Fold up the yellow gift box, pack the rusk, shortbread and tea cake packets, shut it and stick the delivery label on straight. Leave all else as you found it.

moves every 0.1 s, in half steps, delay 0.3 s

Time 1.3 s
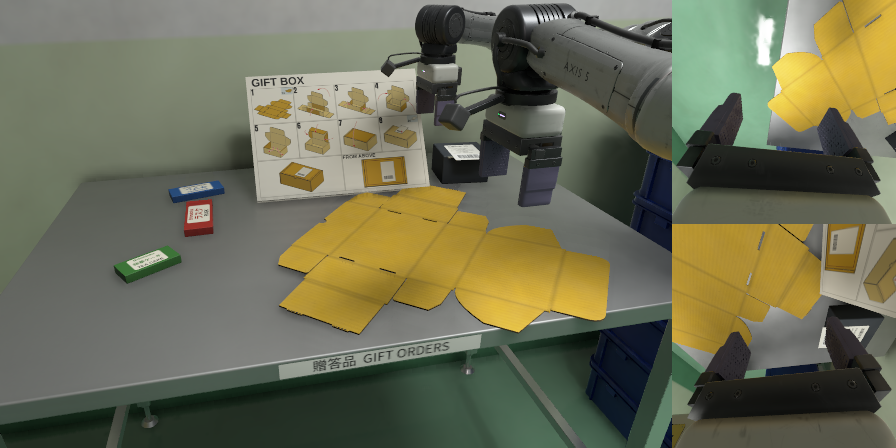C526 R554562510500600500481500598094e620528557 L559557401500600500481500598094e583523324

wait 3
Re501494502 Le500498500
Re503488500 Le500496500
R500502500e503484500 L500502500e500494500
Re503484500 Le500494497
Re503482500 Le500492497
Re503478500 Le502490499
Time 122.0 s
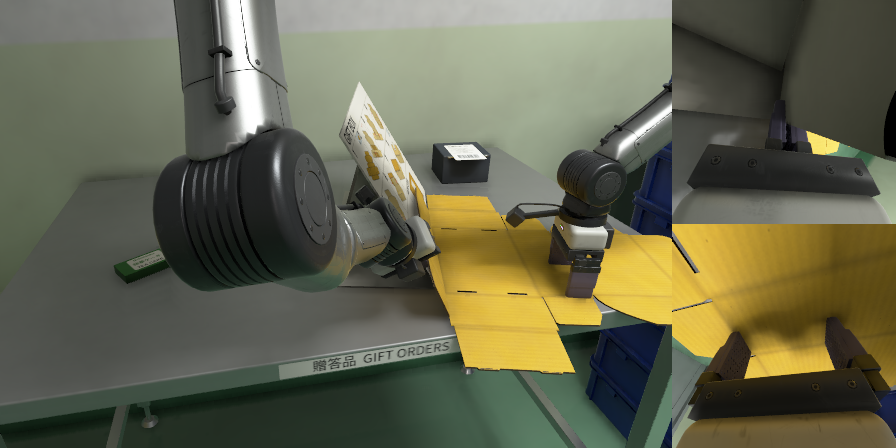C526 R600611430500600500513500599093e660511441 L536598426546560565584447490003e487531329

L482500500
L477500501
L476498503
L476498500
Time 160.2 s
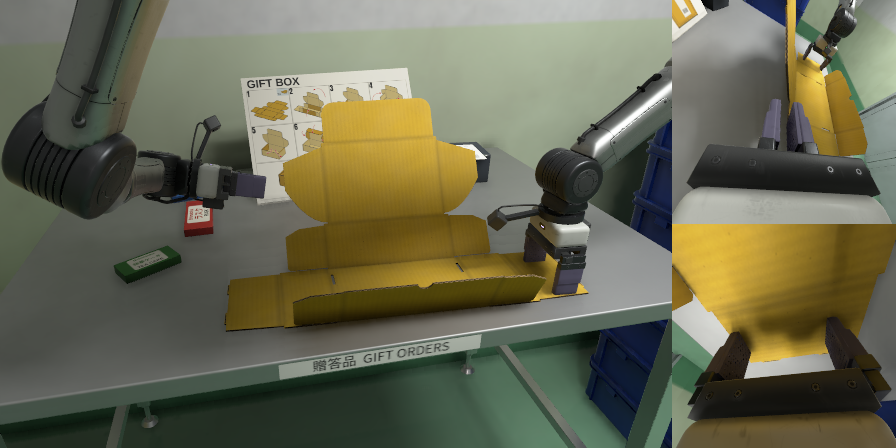C526 R593611433500600500490500599094e653513449 L470579460597522513519472406012e431537378

L496574493505504549500
L505578496497502548500
L535566504495500531500
L565548507
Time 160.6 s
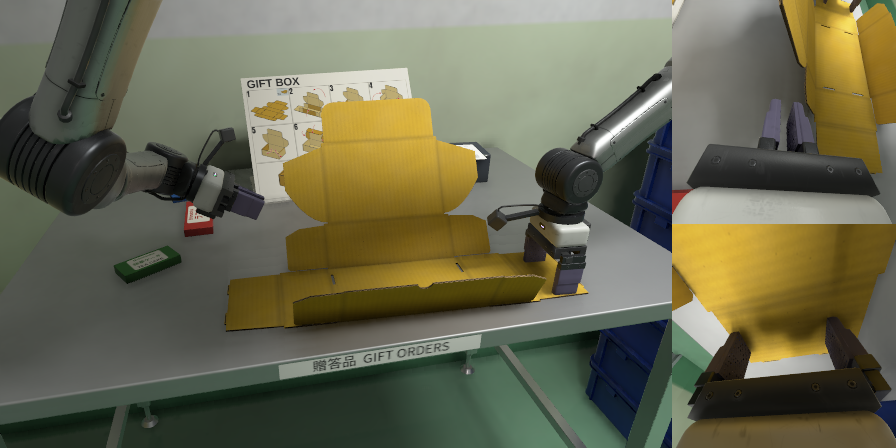C526 R593611433500600500490500599094e653513449 L467590459585552512514499401012e429535377

L563532487496494501500
L541518462489488499500
L518500450477478498500
L506486455466468495500
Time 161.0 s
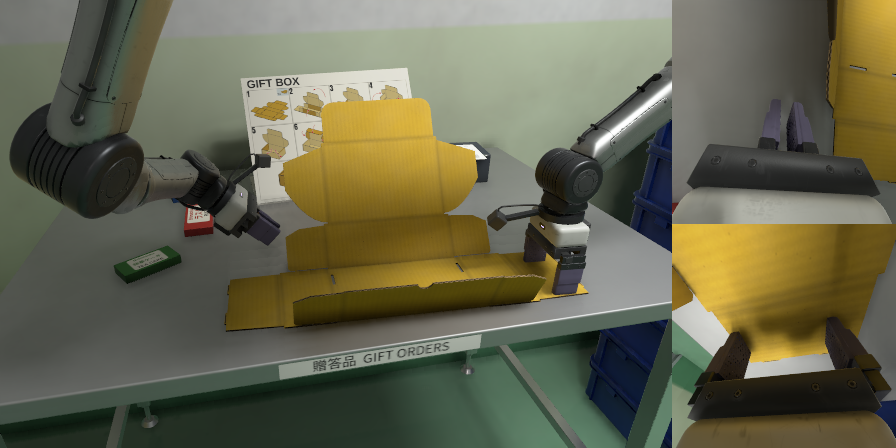C526 R593611433500600500490500599094e653513449 L472603459572569510514500401012e434538381

L500476460461462494500
L501474459458460494500
L505478464459460496500
L507484468460460497500
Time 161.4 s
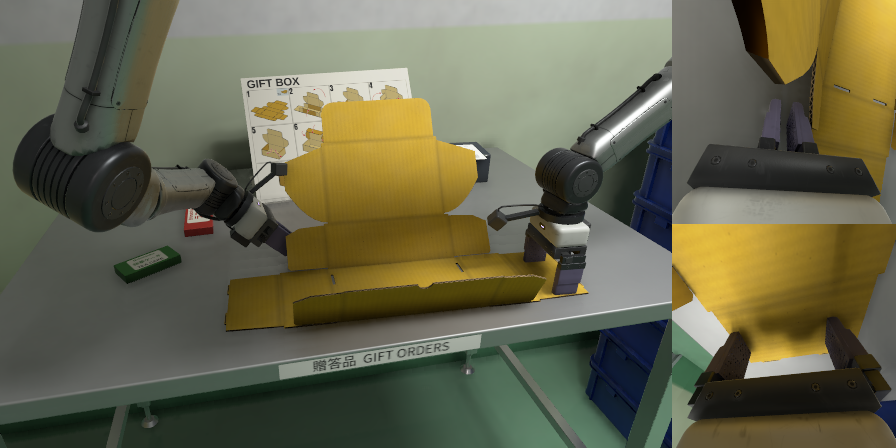C526 R593611433500600500490500599094e653513449 L481605453571570510525489404012e436539373

L512488471459460499500
L519488473459460499500
L522490476460460500500
L523492478461460504500
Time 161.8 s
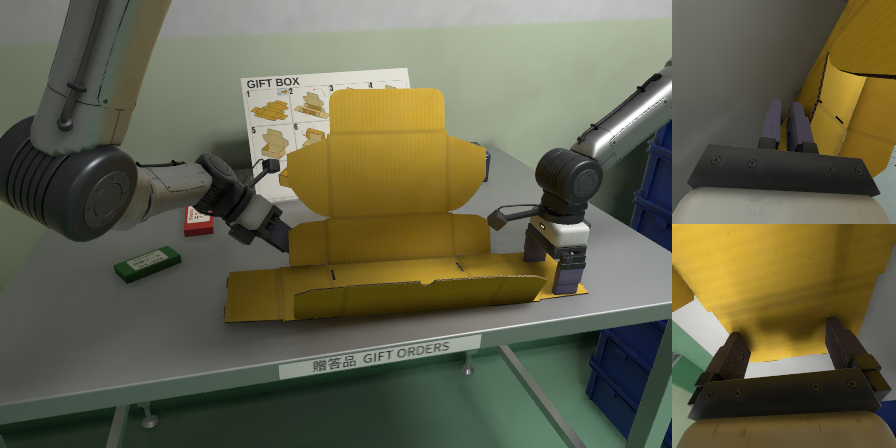C526 R593611433500600500490500599094e653513449 L482600445570571511553459425012e436537365

L524494482461460507500
L525496483463458509500e542512482
L525498486466458516500e551514482
L528500486468462525500e556514486
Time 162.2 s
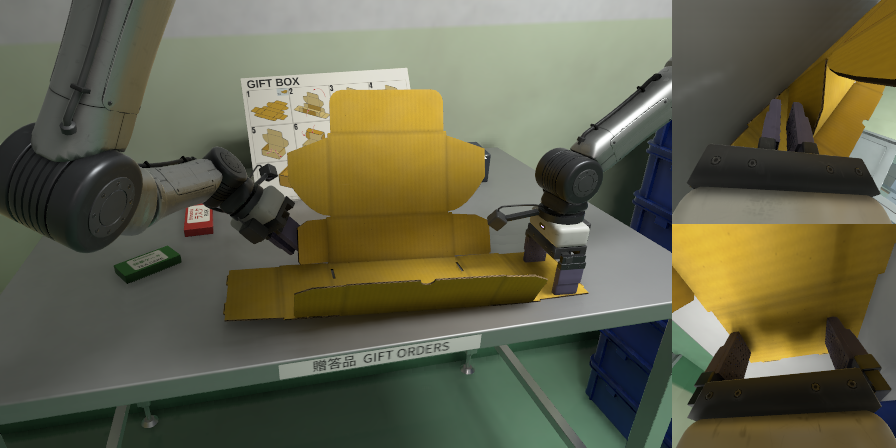C526 R593611433500600500490500599094e653513449 L486598441566574510570443458012e440538360

L531502487472466532500
L534504484476470537500
L538506483484482546500
L545510485488494553500
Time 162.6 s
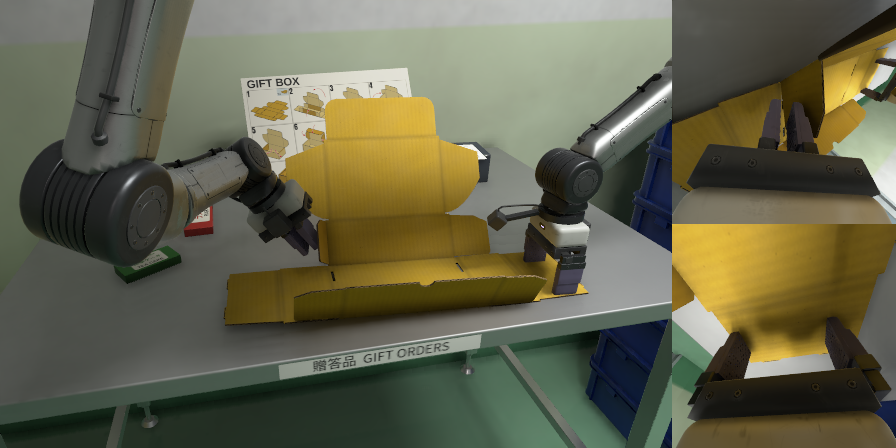C526 R593611433500600500490500599094e653513449 L492598438554583508584446495012e449540356

L551520495490500556500
L549526505492500552500
L532518507496502535500
hold
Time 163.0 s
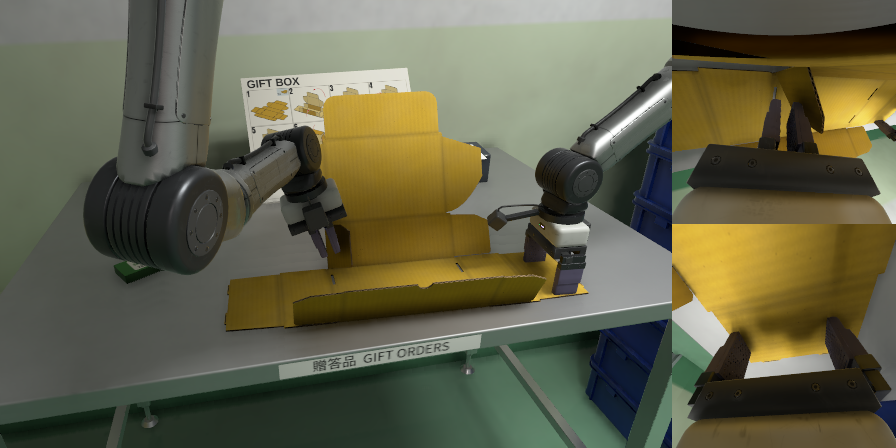C526 R593611433500600500490500599094e653513449 L500599436525597503596475514012e463544357

hold
hold
hold
L511500451
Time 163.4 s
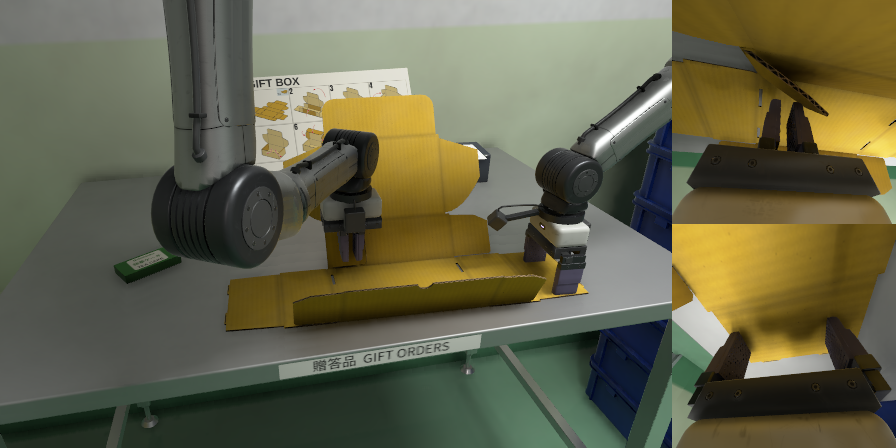C526 R593611433500600500490500599094e653513449 L508602437499600500599501514012e473546363

L519496409500498500500
L509476391
L488452410
L467430428
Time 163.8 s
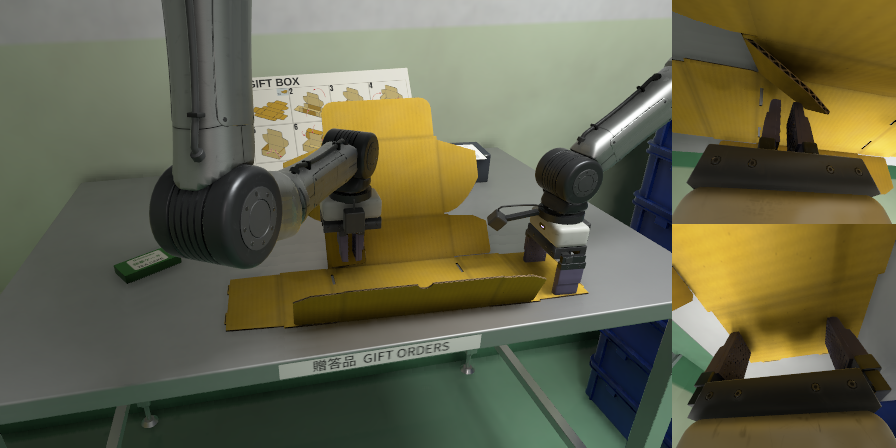C526 R593611433500600500490500599094e653513449 L508602437499600500599501514012e473546360

L457422442
L462442435
L476472418
L482492407
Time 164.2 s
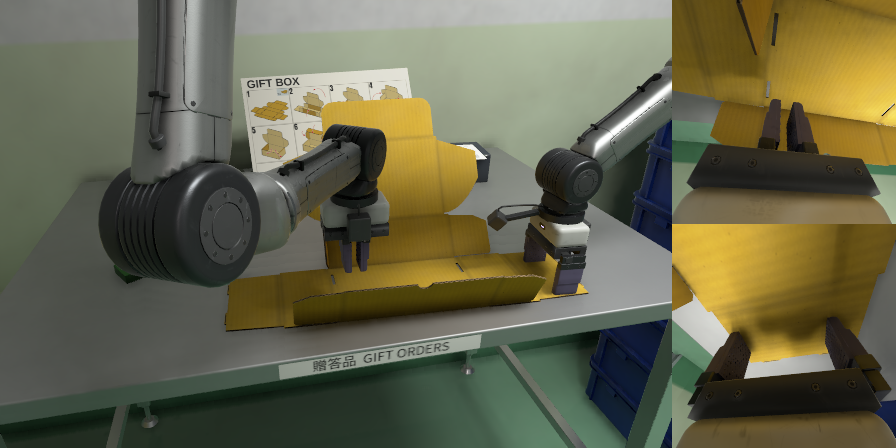C526 R593611433500600500490500599094e653513449 L507593415500600501599500514012e469539343

L478498408
L468504411e447440442
L462516419
L460540439
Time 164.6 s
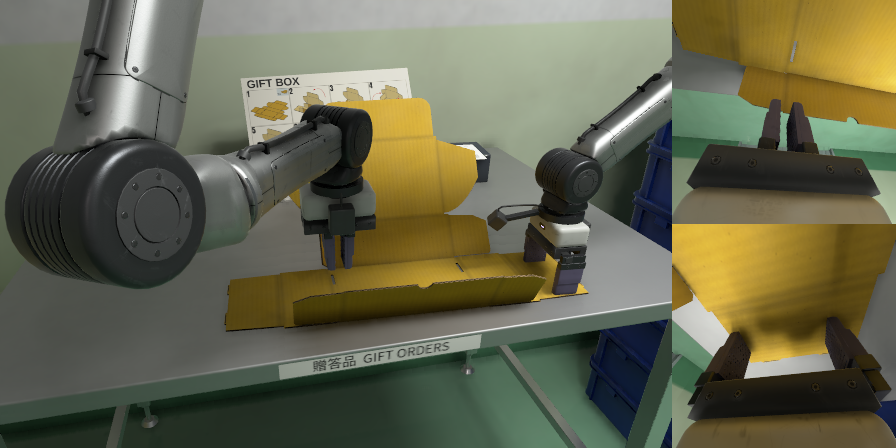C526 R593611433500600500490500599094e653513449 L502585400500600501599500514012e461529329

L467566459
L477582483
L485584505
L488570526
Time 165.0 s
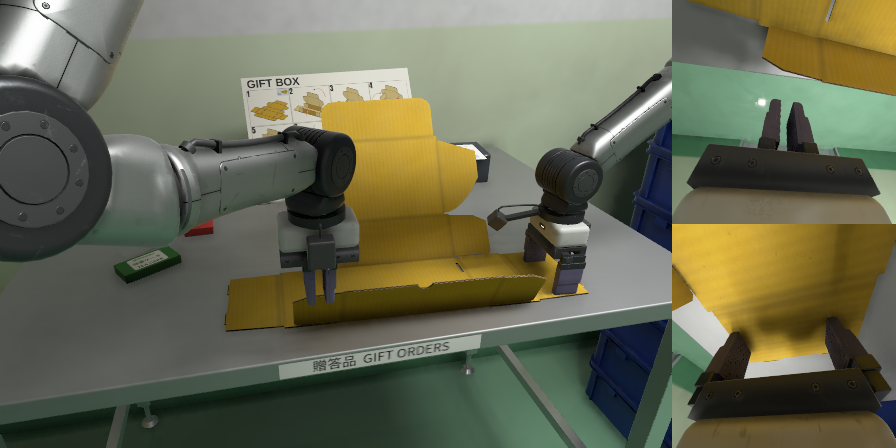C526 R593611433500600500490500599094e653513449 L496587385500600501599500514012e451518319

L487546543
L475512551
L468486552
L475472554
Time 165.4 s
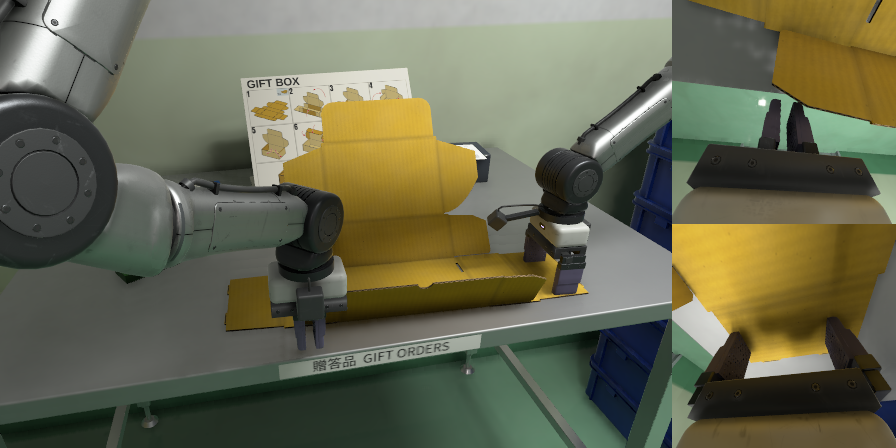C526 R593611433500600500490500599094e653513449 L492605385499600500599500514012e451522324

L493472559
L517474559
L532478555e527536543
L546484547
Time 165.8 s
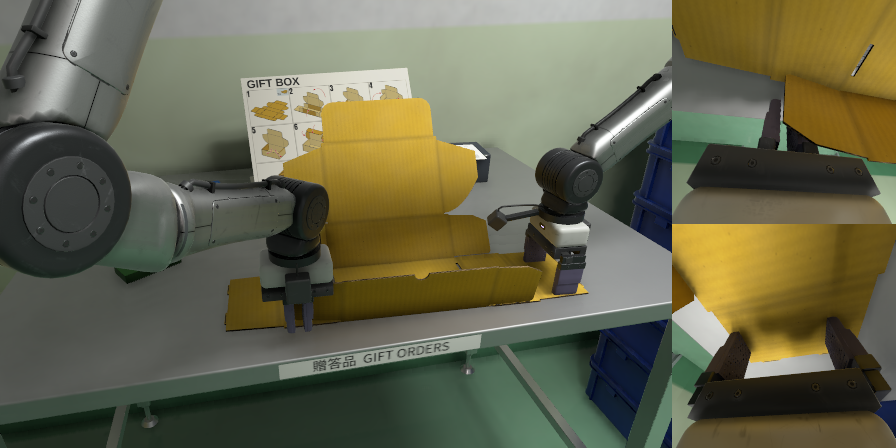C526 R593611433500600500490500599094e653513449 L488606395499600500599500514012e449527330

L554490541
L562496531
L564504522
L569514509
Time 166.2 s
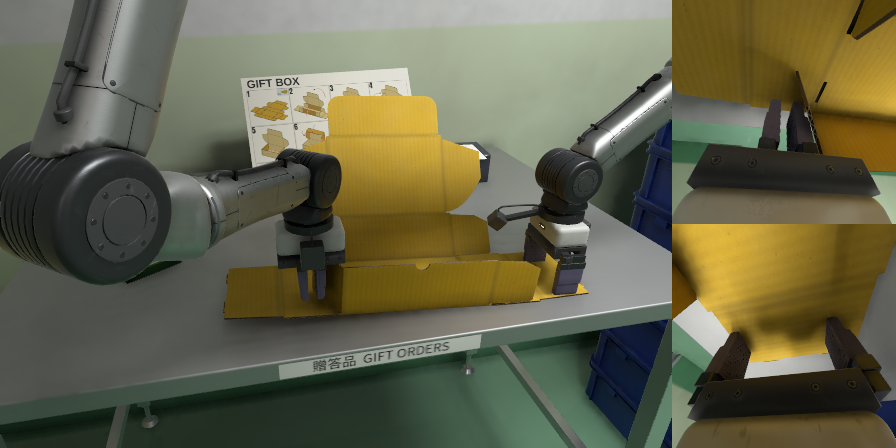C526 R593611433500600500490500599094e653513449 L494600408499600500599501514012e455534339

L563522496
L536516493
L506504495
L466492506
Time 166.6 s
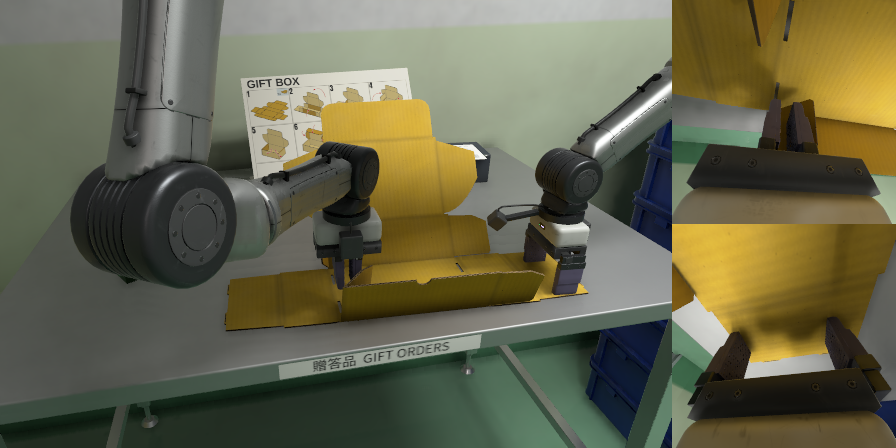C526 R593611433500600500490500599094e653513449 L507601414499600500599501514012e466539344

L437488515
L418490510
L418494494
L421502476
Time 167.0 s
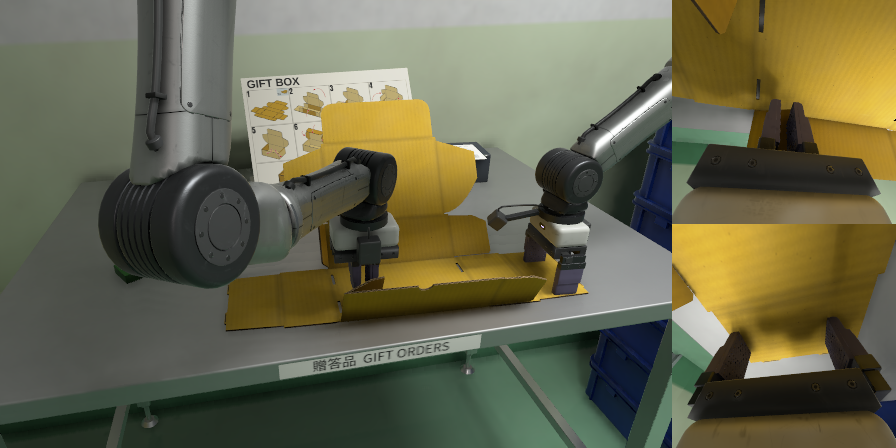C526 R593611433500600500490500599094e653513449 L512603414500600500599500514012e469540345

L429504467e439472476
L454504474
hold
L497500497
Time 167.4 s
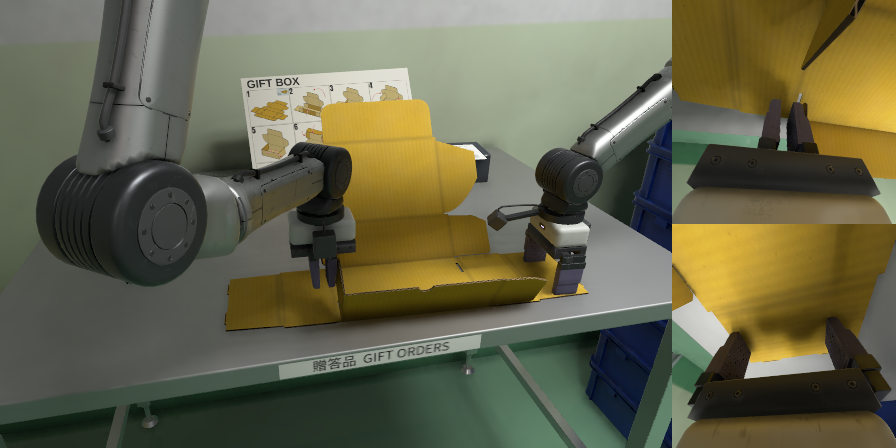C526 R593611433500600500490500599094e653513449 L494601414500600500599500514012e457537343

hold
hold
Re495512488
Re504518468
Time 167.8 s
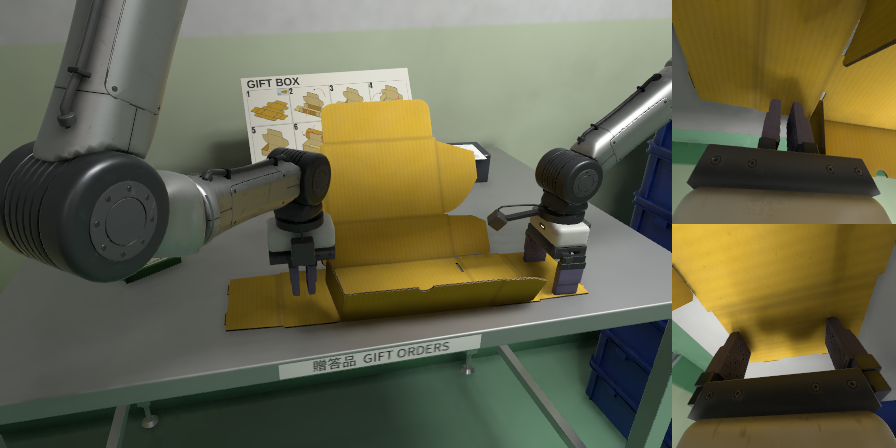C526 R593611433500600500490500599094e653513449 L489601411500600500599500514012e452535341

Re511522448
Re513524439 L497500497
Re510524438
Re507522438
